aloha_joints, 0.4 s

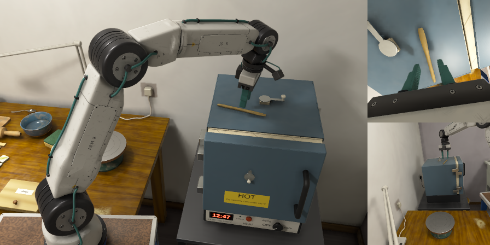R joints 57 24 79 5 81 -127, 592 -544 399, 4 10 -99, -93 36 0, 40. Camera -378 -393 1057, 79 4 -61, 4 -100 -2
[0.994, 0.413, 1.384, 0.086, 1.407, -2.211, 0.36]

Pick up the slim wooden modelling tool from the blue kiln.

[0.992, 0.422, 1.447, 0.089, 1.336, -2.215, 0.36]
